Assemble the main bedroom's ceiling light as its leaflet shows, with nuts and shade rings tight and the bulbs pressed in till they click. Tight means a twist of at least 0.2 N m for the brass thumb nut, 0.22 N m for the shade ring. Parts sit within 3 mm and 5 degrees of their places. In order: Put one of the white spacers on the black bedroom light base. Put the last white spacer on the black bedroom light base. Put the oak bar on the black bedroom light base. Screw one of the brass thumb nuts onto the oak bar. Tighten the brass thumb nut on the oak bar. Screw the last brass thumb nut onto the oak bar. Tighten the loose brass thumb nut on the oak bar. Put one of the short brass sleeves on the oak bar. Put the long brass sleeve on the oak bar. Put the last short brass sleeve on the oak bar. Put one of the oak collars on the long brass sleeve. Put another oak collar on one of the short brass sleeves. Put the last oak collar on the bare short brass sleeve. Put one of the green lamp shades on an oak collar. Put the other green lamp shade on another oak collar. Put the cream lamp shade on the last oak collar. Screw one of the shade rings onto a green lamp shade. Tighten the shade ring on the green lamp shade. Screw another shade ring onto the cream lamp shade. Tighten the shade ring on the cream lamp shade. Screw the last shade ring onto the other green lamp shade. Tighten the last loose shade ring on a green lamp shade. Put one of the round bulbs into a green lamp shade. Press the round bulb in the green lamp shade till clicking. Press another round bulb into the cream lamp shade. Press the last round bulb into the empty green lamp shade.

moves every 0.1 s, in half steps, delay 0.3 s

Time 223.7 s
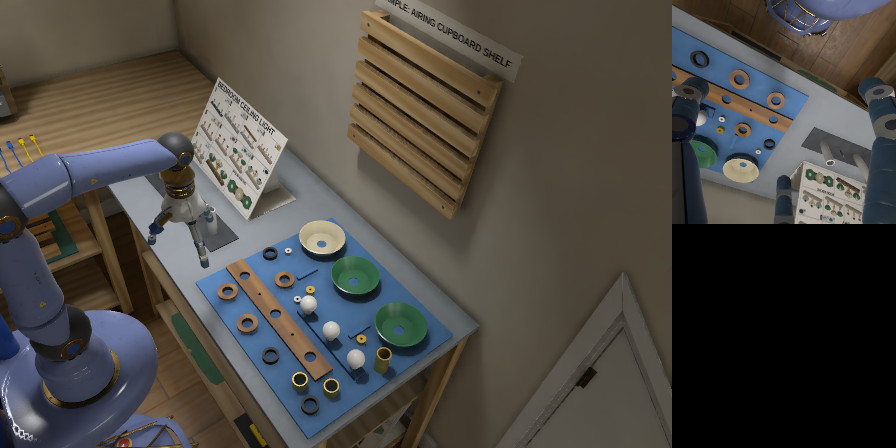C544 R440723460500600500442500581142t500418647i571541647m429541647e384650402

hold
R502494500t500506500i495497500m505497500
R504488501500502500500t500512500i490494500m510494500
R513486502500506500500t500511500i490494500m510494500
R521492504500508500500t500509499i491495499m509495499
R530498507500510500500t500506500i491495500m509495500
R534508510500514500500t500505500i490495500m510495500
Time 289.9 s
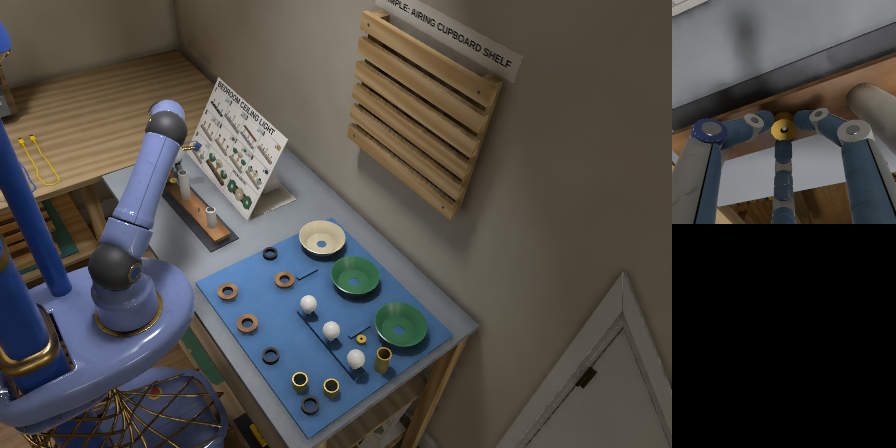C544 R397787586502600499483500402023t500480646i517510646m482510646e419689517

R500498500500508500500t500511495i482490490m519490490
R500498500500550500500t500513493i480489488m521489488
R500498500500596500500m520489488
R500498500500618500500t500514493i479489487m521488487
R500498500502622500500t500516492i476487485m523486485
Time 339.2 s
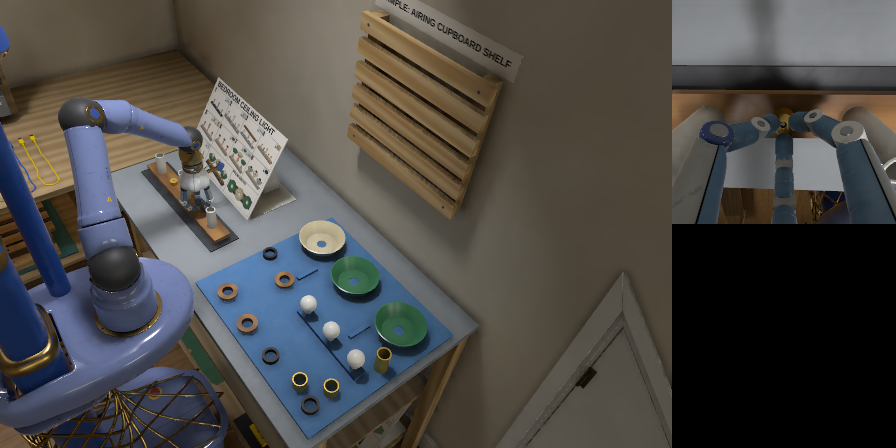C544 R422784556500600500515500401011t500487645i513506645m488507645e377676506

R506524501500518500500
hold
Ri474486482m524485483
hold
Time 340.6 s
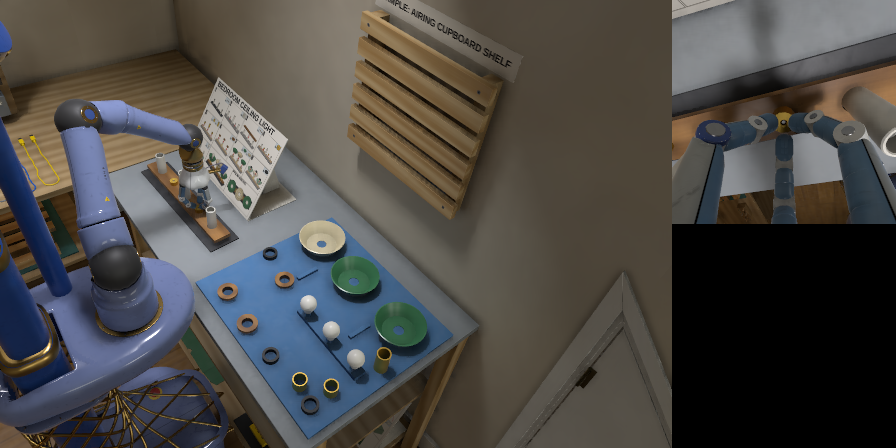C544 R422782556500600500493500400018t500482646i514508645m486508645e374678506

R536454463498486500500t500492500i508504500m493504500
R560464440498476500500i507504500
R577470424500466500500
R589474412500454500500m498501500e555460459
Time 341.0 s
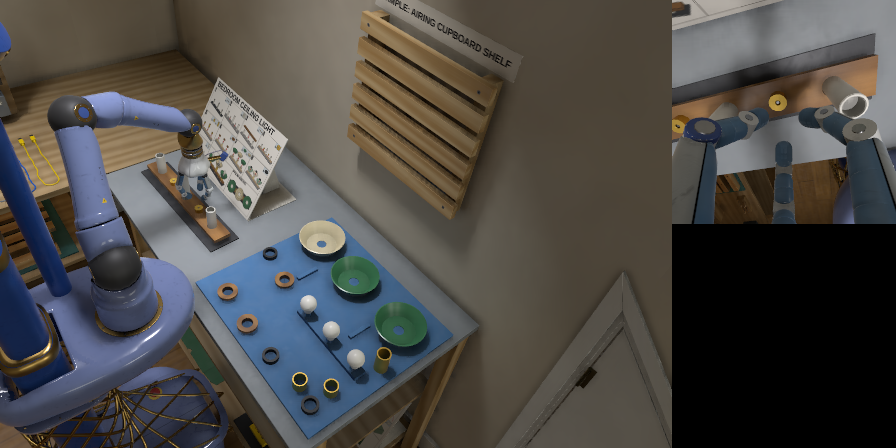C544 R424769553500600500495500400036t500474647i523513647m477513647e375671499

R593480409498444500500e559464458
R592484407498436498500e565468455
R594486405498432498500e564472453
R592488403500430500500e561478458
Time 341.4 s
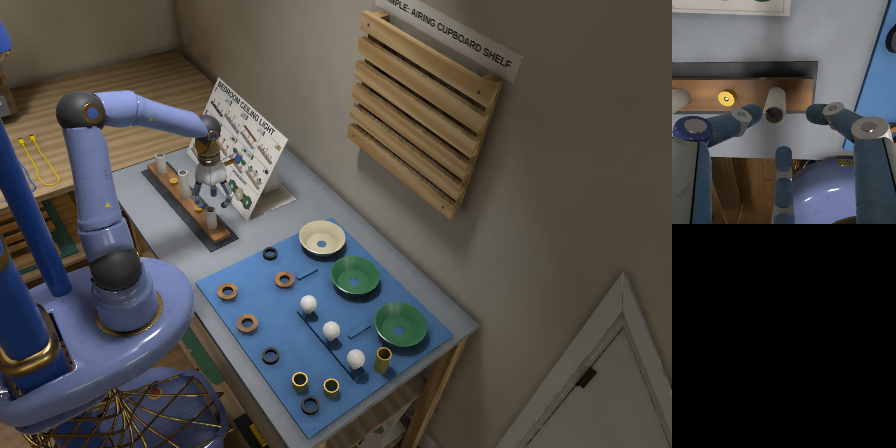C544 R441762537500600500523500403048t500468647i528516647m472516646e384663490

R589490402498430500500
R589492400498430498500
R587492400500430498500
R584494396500430498500
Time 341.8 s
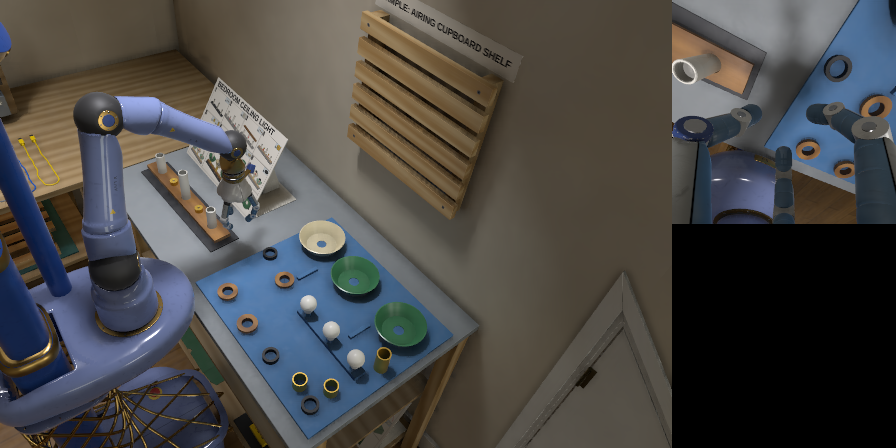C544 R460760516499600500566501425049t500468647i528516647m472516646e398656481

R584496394498430498500
R579498393498430500500
R579500391498430500500
R577502390500430498500
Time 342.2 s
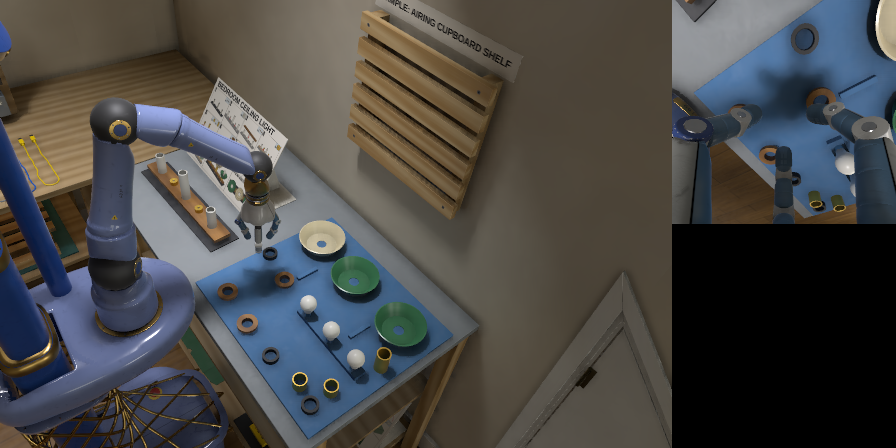C544 R477758495500600500594500466049t500468647i528516647m472516646e409655474

R573502390500430498500
R570504387500430498500
R568508387498432498500
R565510384498430498500e572526480
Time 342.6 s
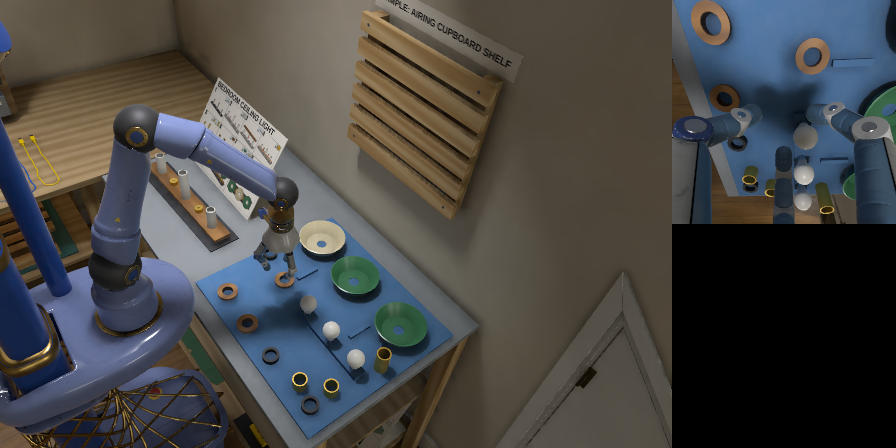C544 R493758472499600500599501517049t500468647i528516647m472516646e420656472

R563512384500430500500e574530474
R561514384500430500500
R561518383500432498500
R560526385500440498500
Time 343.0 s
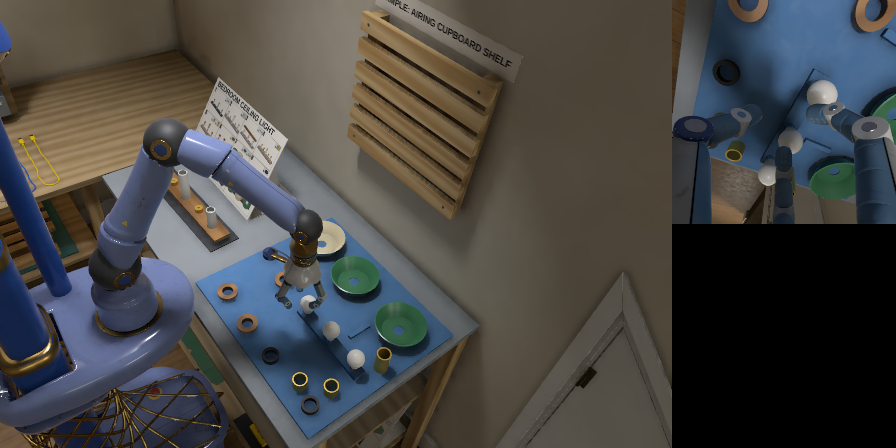C544 R505760450499600500582501557049t500468647i528516647m472516646e435661468

R558532389500450498500
R553542402500460498500
R542548423499472496500
R526552454499482496500
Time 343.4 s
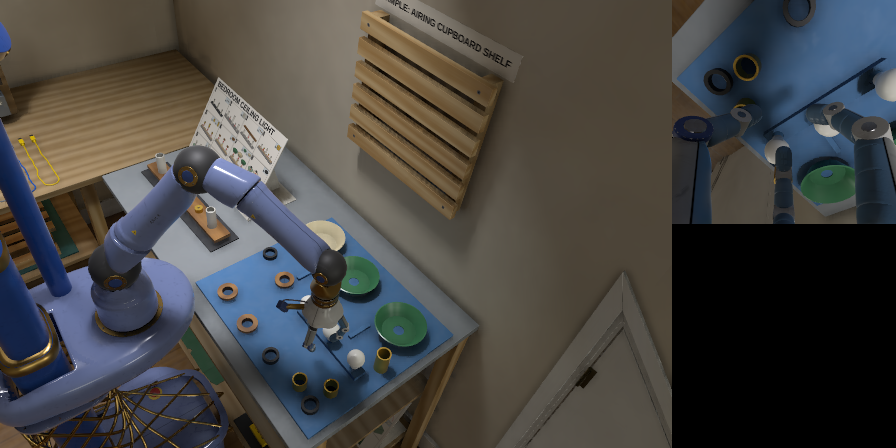C544 R519764423498600500543501590049t500468647i528516647m472516646e451668458

R513548481
R506530497
hold
hold
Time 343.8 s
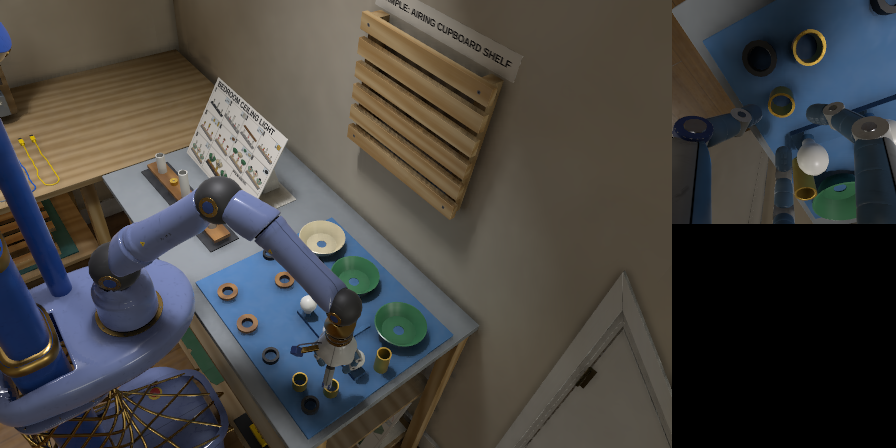C544 R526774409499600500525500597049t500468647i528516647m472516646e462678447

hold
R500500500
hold
hold
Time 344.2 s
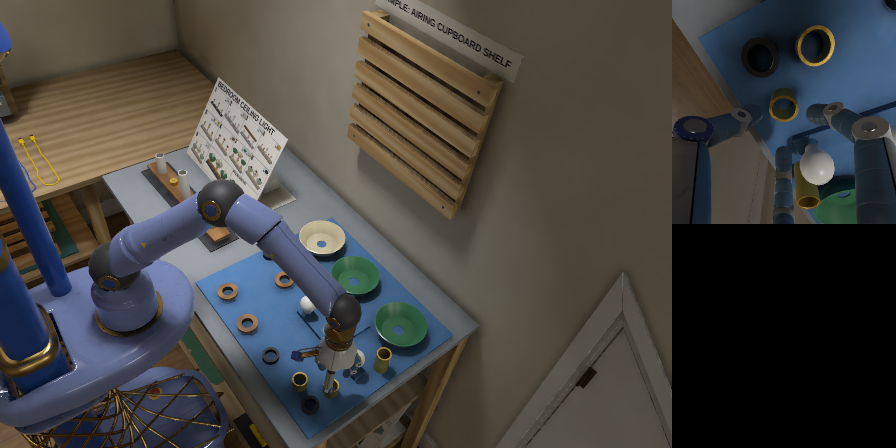C544 R526777409499600500525501597049t500468647i528516647m472516646e463680447

R500502500
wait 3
R502512500
R502528500
R502542500e517520505
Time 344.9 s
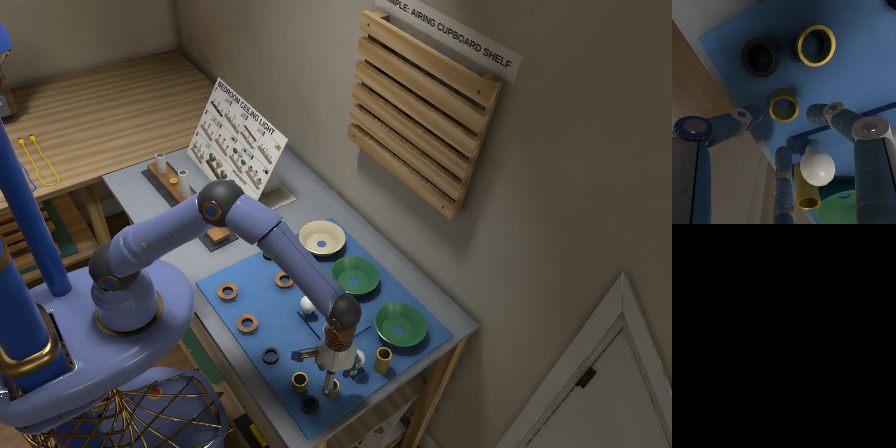C544 R526777408499600500525501597049t500468647i528516647m472516646e463680447

R500548500t500503500i498499500m502499500
R500546502t500505500i496498500m504498500
R500534500t500505500
R498516500t500505500i496498500m504498500
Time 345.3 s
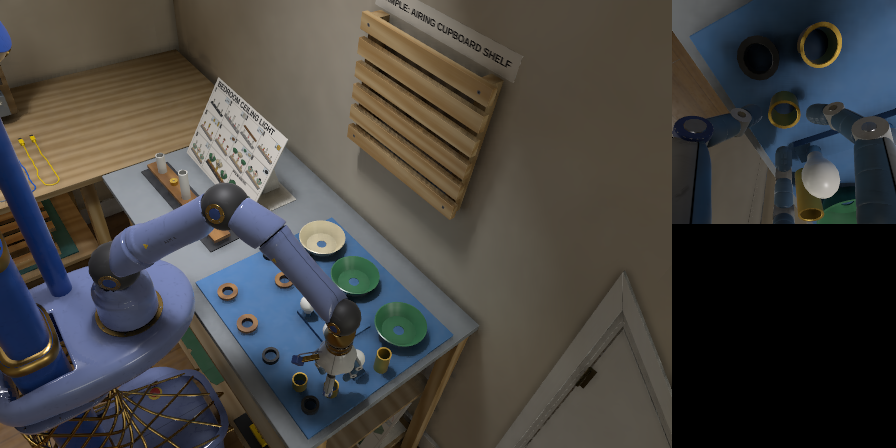C544 R527782408499600500525501597049t500468647i528516647m472516646e465682447

R498504500t500505500i496497500m504498500
Rt500505500i496497500m504498500
Rt500505500i496497500m504498500
Rt500501499i498499499m501500499
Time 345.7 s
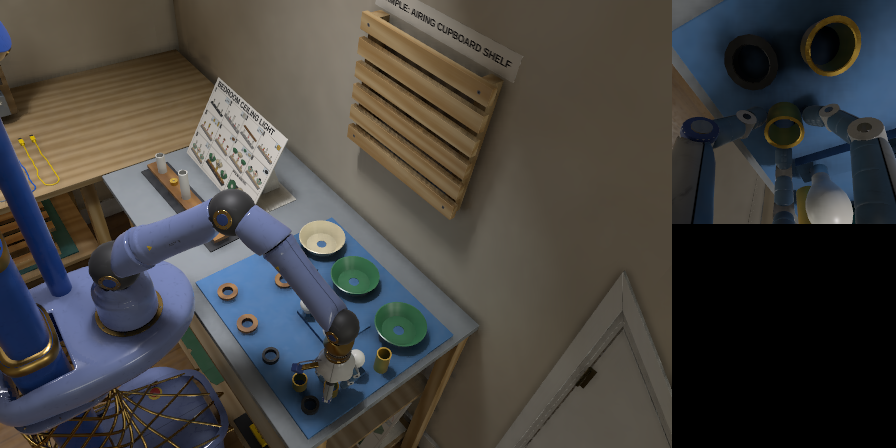C544 R527790408499600500525501597040t500473647i525514647m475514646e468685447

Rt500507497i491495496m508495497
R500496500t500513494i483490491m516491492
R500482500t500517493i479488489m520488490
R500464500t500516493
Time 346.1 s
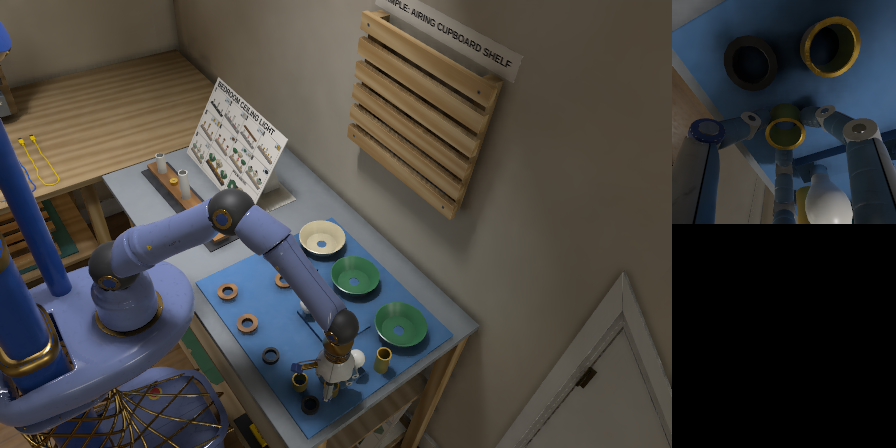C544 R527790409499600500525501597034t500477647i522513647m478513647e468685447

R496452509500498500500
R490448520500496500500t500510496i486492494m513492494
R476450547500492502500
R465452572500488502500
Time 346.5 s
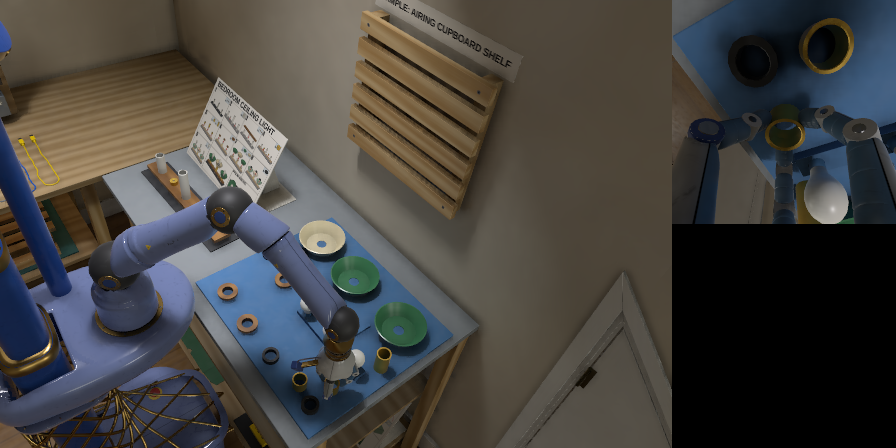C544 R527786409500600500525501597030t500478646i521512646m479512646e467683447

R455456596498482500500t500511495i485492493m514491493
R448460612500476500500t500513494i483491492m516490492e432446552
R445464618500470502500t500515493i481490490m518489491
R443468617500468502500i480489490m519489490
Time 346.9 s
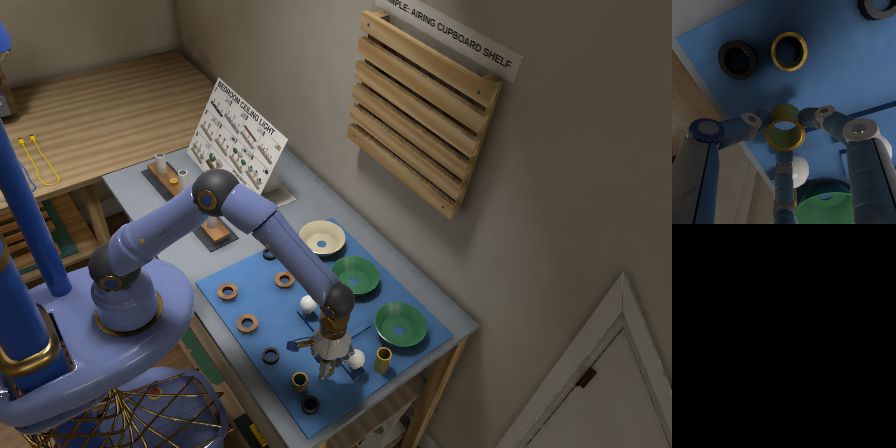C544 R522776417499600499520501598031t500478646i521512646m479512646e459675452

R441472617500468502500
R439472617500468502500
R437474616500468502500
R434476614500466502500
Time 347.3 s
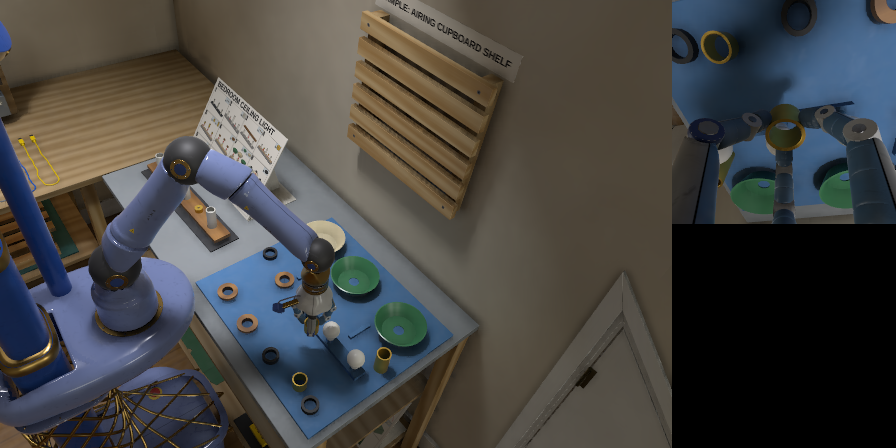C544 R513769438500600499504501600030t500478646i521512646m479512646e444664461

R430478613500466502500
R428480612500468502500
R425482610500468502500
R421482609500466502500
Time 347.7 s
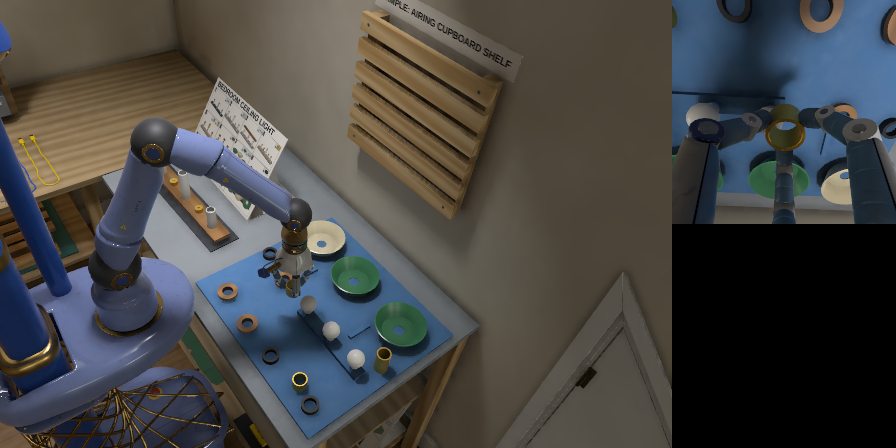C544 R498763465500600499478501597030t500478646i521512646m480512646e429657464

R418484605502468502500
R416484604502468502500
R411486600500468502500
R409490599500468502500
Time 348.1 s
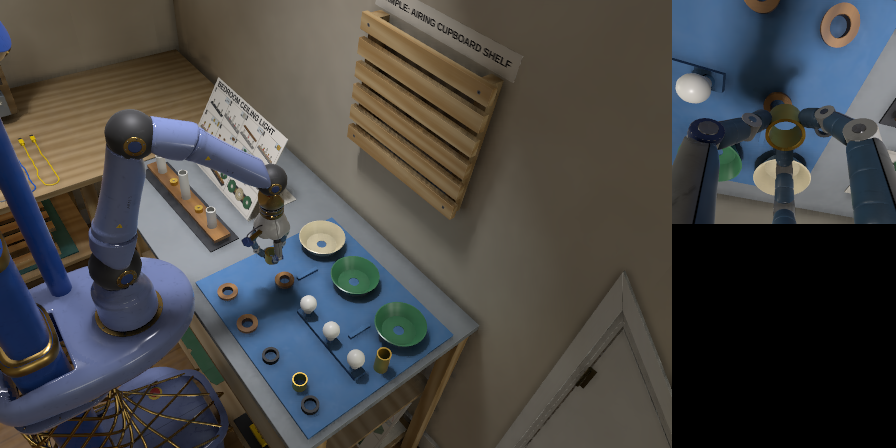C544 R483759488500600498455502590030t500478646i521512646m480512646e418654463

R408492597502468502500
R408494595502468502500
R406498593500470502500
R407504591500474502500
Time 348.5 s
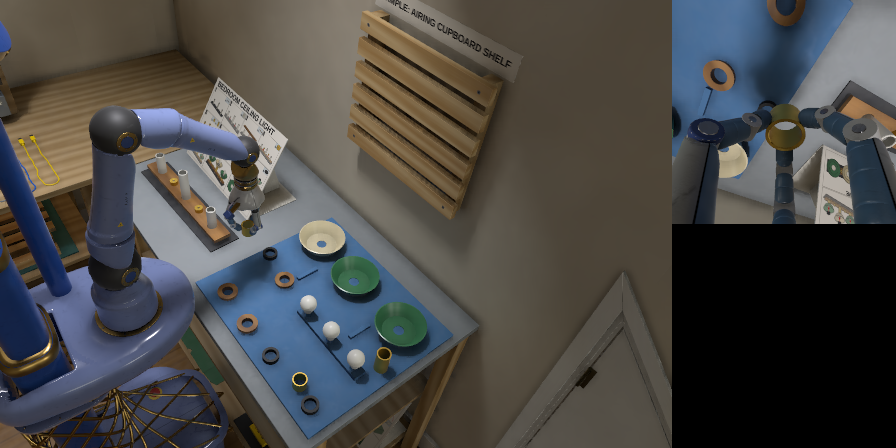C544 R465756510501600498436502577030t500478646i521512646m480512646e412652464

R418510583502480502500m518488490e489510541
R433518568502484502500
R456528545
R478534525502496502500
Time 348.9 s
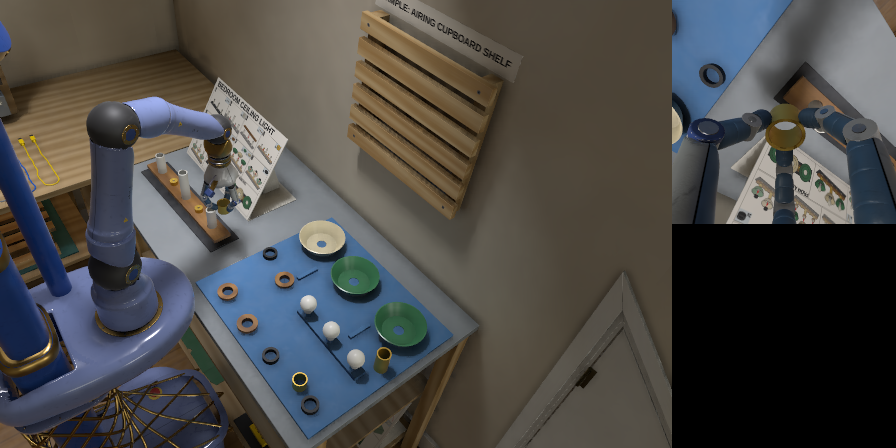C544 R446756529501600498421502562030t500478646i521512646m480512646e410653469

R494524509
Rt500513494i482491491m516489491
Rt500512495i484492493m514490493
Rt500510496i486493494m512491494
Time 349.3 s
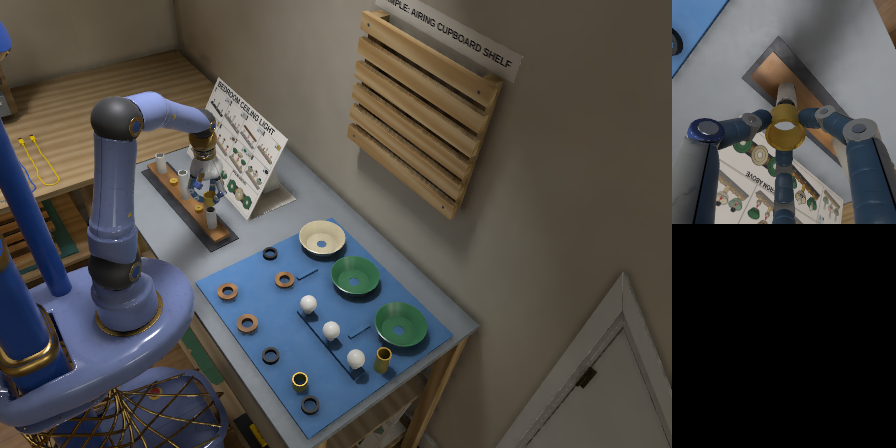C544 R436760540501600499417501556030t500478646i521512646m479512646e409655477

R500502500
R500518498m513492494
R500534498
R500534498
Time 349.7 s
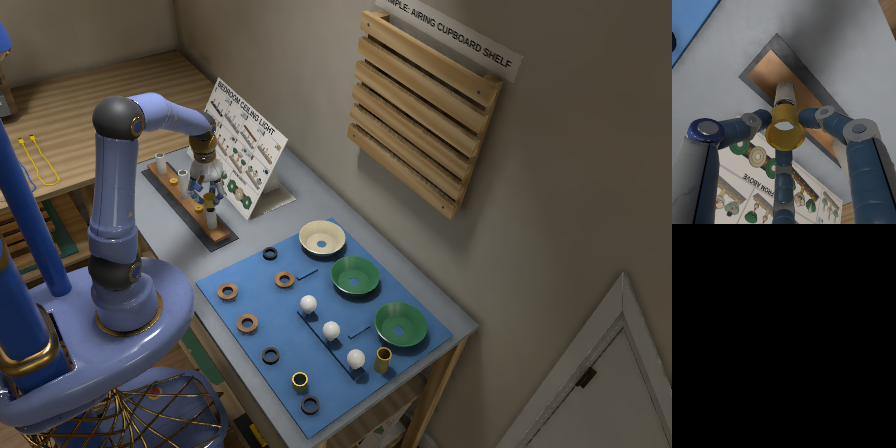C544 R436762540500600499417501555031t500478646i521512646m479512646e409656477

R500526498
R500528500
R500538500
R500544500
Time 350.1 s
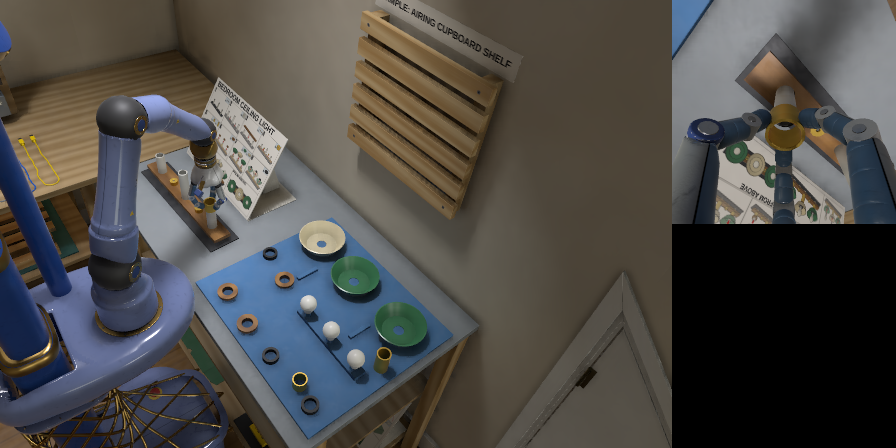C544 R436768540500600499417501555031t500478646i521512646m479512646e410657480

R500544498
R500544500t500512495i484491493m515491493
R500542500t500514494i482490491m517490491
R500530500t500512495i484491493m515491493
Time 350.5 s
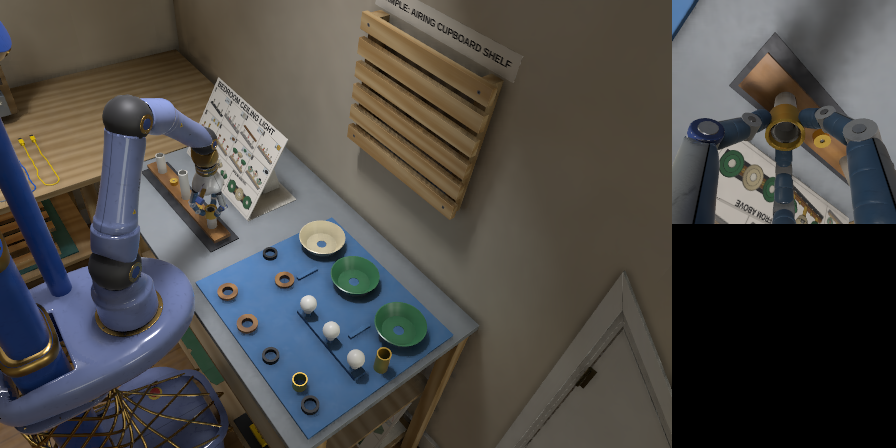C544 R436775540500600499417501555031t500478646i521512646m479512646e411659484

R500516498t500514494i482490491m517490491
R500506498t500512495i484491493m515491493
R500502500t500510496i486493494m513492494
hold
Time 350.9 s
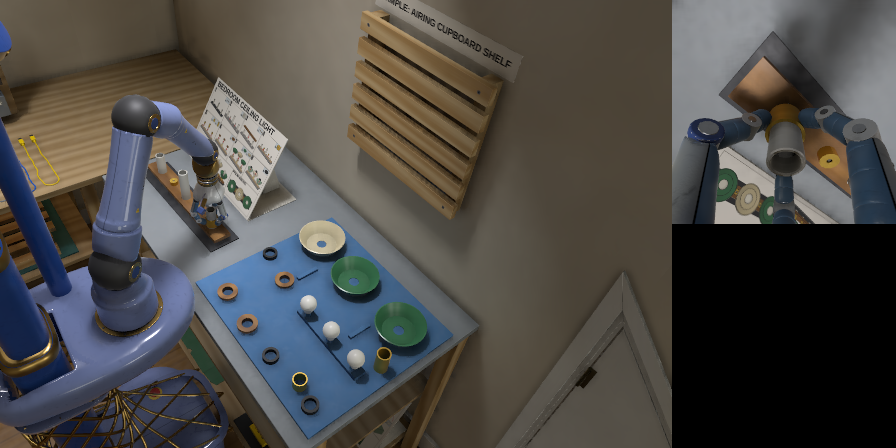C544 R436784540500600499417501555031t500478646i521512646m479512646e413662489

hold
Rt500508497i489494496m510494496
Rt500503499i496498499m503498499
Rt500499500i501500500m499500500
Rt500499500i501501500m499500500
Rt500498500i501501500m499501500
Rt500498500i502501500m498501500
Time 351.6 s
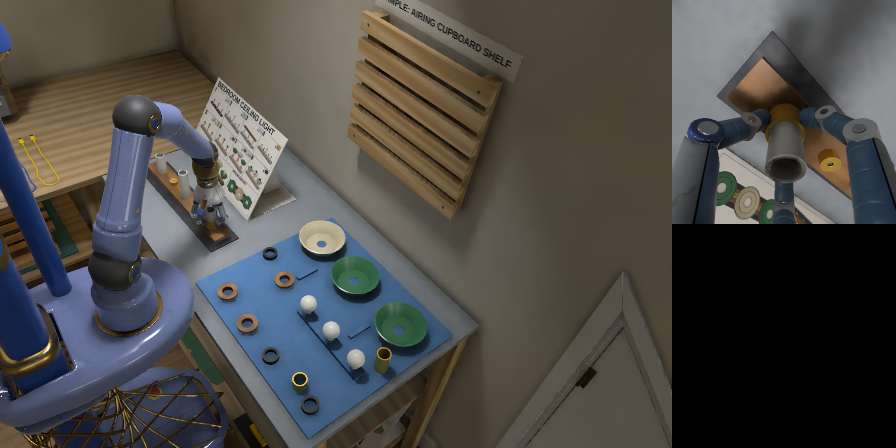C544 R436785540500600499417501555033t500477647i522513647m478513646e414662489

Rt500497500i503502500m497502500
Rt500497500i502501500m498501500
Rt500497500
hold
R500496500
R500478500t500499500
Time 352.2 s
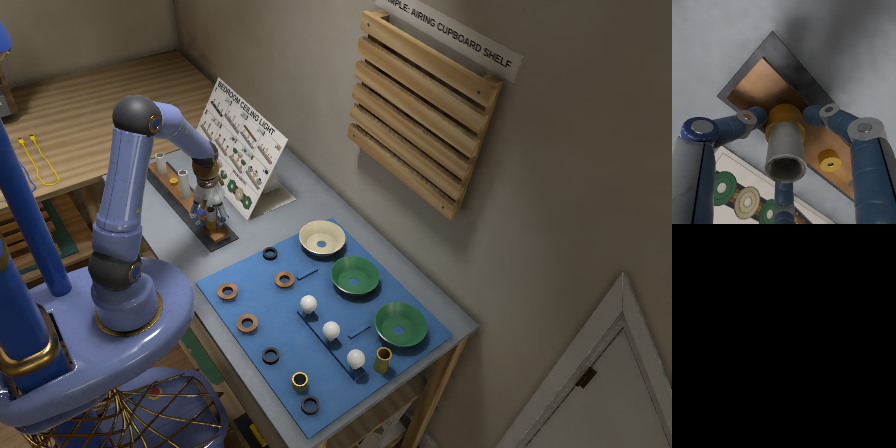C544 R436785540500600499417501555041t500472647i525515647m475514646e414662489

R500456500
R500436500
R504428497t500497500i502501500m497501500
R517436484498502500500i503502500m497502500
R535450469498504500500
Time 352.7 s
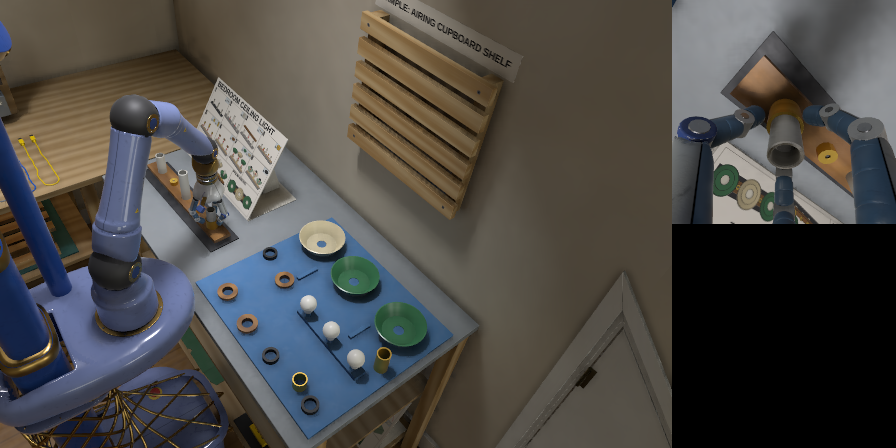C544 R436780540500600500417501555042t500471647i525515647m475514646e413660486

R559462448498508500500
R576468431500512500500
R589474420500518500500
R595480413498522500500
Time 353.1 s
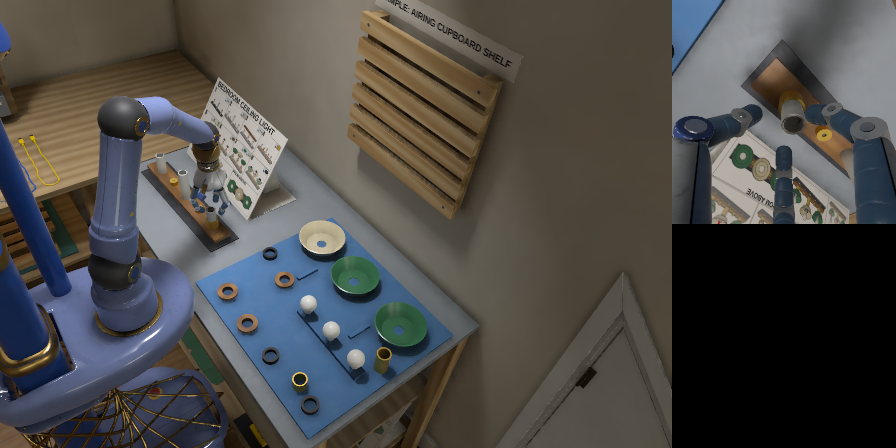C544 R439767537500600499417501556048t500468647i527516647m473516646e411656478

R599484412498524500500
R599486410498524498500
R597488412500524498500
R599490412500524498500
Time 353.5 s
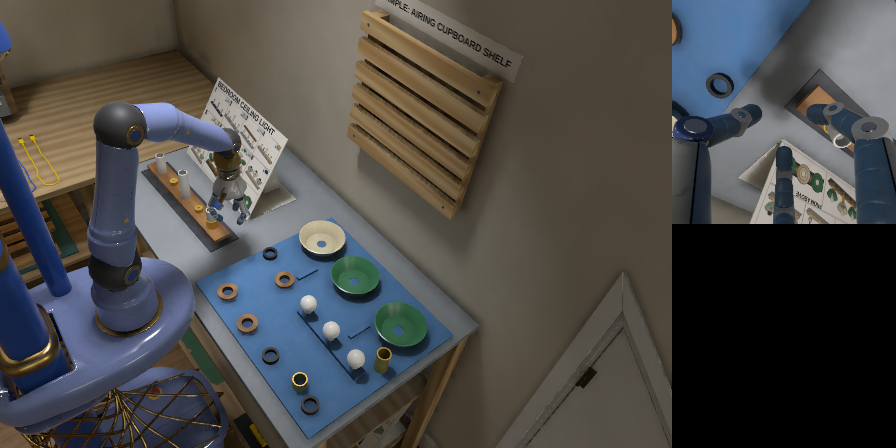C544 R454762523500600500423500564049t500468647i528516647m472516646e413654469

R601492410498524500500
R599494412498524500500e538512509
R599496412498526498500
R597496412498526498500
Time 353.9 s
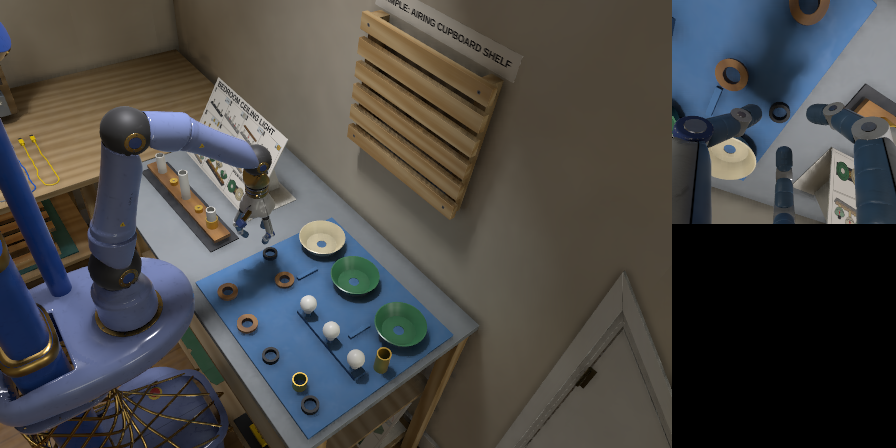C544 R477759502500600500437500578049t500468647i528516647m472516646e417654465

R599498410500524498500
R601498410500524498500
R599500412500526498500
R599502412500526498500
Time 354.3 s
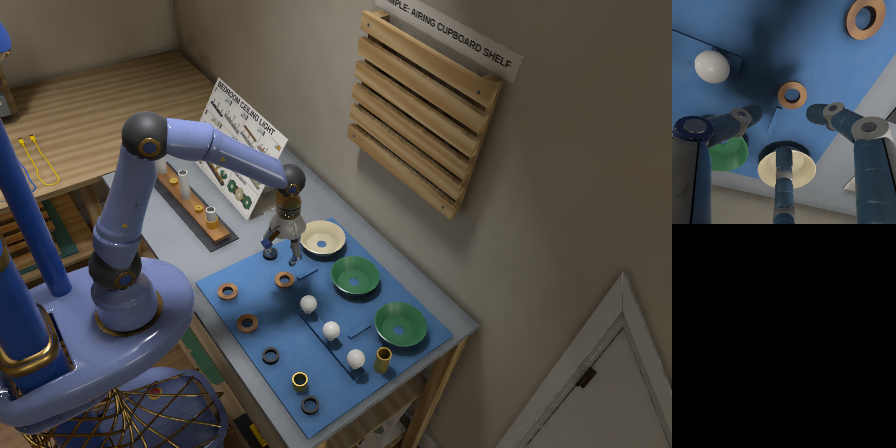C544 R497757483499600499452500588049t500468647i528516647m472516646e427657467

R599504412500524498500
R599506412500524498500
R598508414498524498500e584564480
R599512412500524498500e584576472
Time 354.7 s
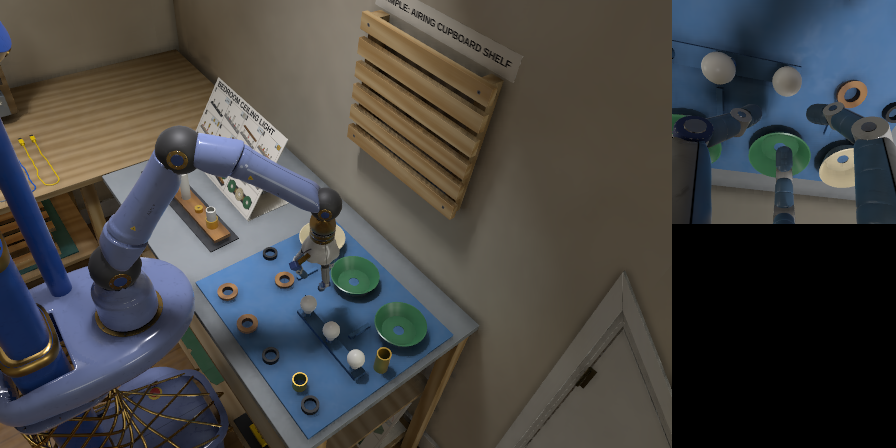C544 R518757464499600500469500595049t500468647i528516647m472516646e443664466

R600516414499522496500
R596520415499520496500
R586524427500516498500
R570530440500512498500
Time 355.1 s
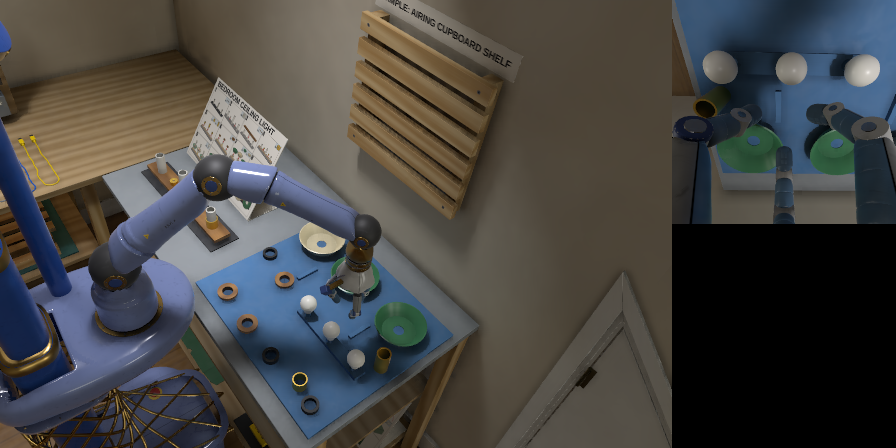C544 R535758447498600499484501599049t500468647i528516647m472516646e461678461

R548538462
R525538481
R509524496
R504508499
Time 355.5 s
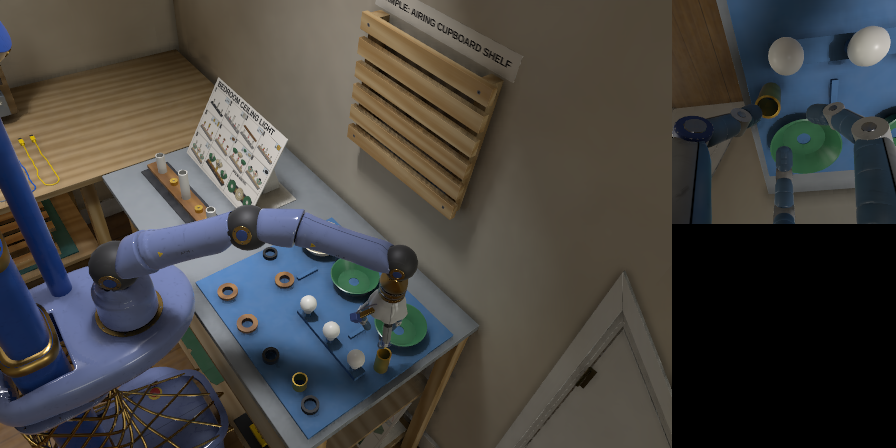C544 R555763429498600498497502600049t500468647i528516647m472516646e477701447

hold
hold
R500500502
R500500502500502500500
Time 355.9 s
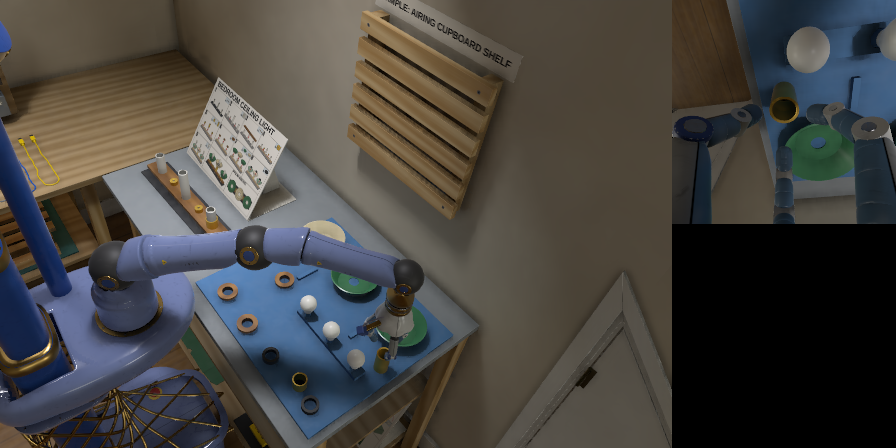C544 R558769427499600498498502600049t500468647i528516647m472516646e479708444

R500506502
R500520500
R500536500
R500548500
R500548500t500505500i496497500m504498500
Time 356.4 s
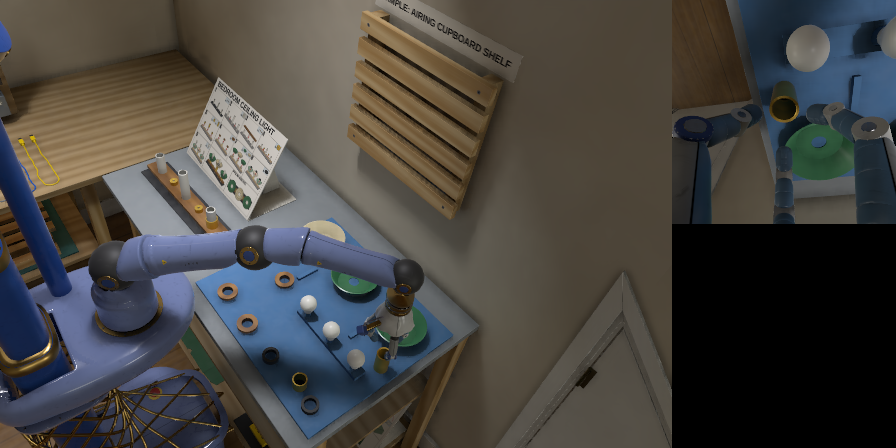C544 R558769427499600498499502600049t500468647i528516647m472516646e479708444

R500538500
R500522500t500505500i495497500m504498500
R500510500t500505500i495497500m504497500
Rt500505500i495498500m504497500
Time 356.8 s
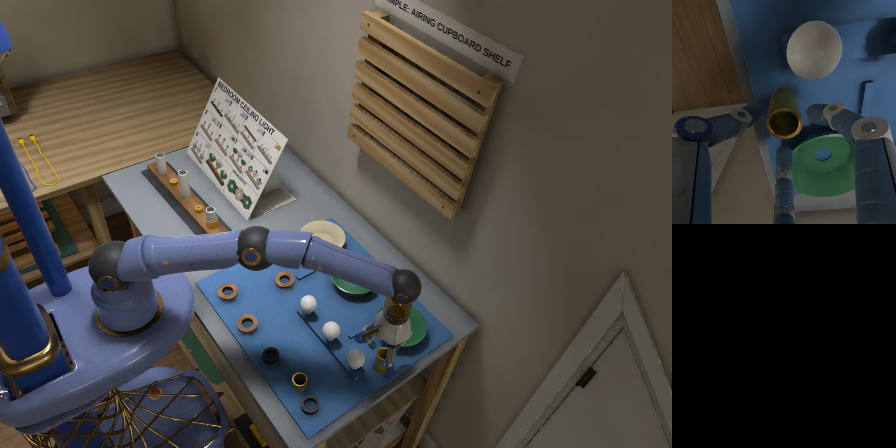C544 R559778427499600499499501600047t500469647i528516647m473516646e480710445

Rt500505500i495497500
Rt500499500i500500499m504498500
Rt500504498i495497497m504498498
Rt500511496i487492494m512493495
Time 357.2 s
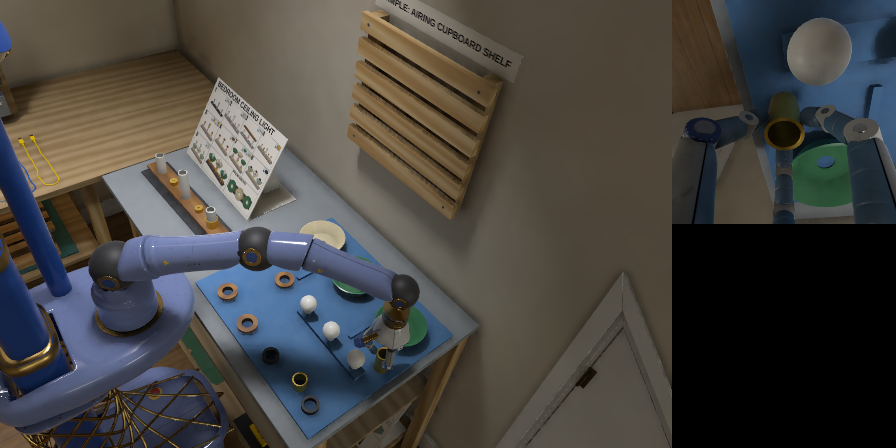C544 R559781427499600499499501600034t500475647i522513647m478513646e480710445

R495492505500498500500t500514495i484491493m514492493
R487478515t500512495
R473464532500494500500
R457458553500490500500t500512495i485490493m514491493
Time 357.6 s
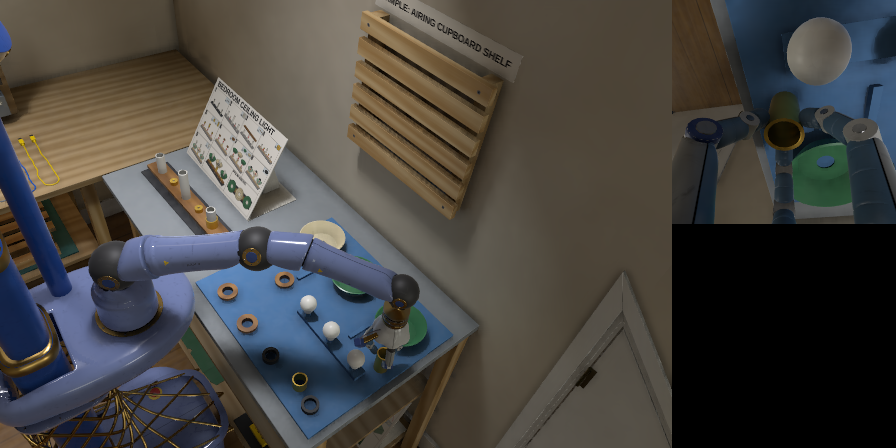C544 R559781427499600499499501600032t500476647i521512646m479512646e480710445

R441456574500486500500
R428454591500484500500t500514494i483489492m516490492e438404569
R419456599500480502500t500515493i481488490m518489490e429412566
R416458604500476502500t500516493i480488490m519489490
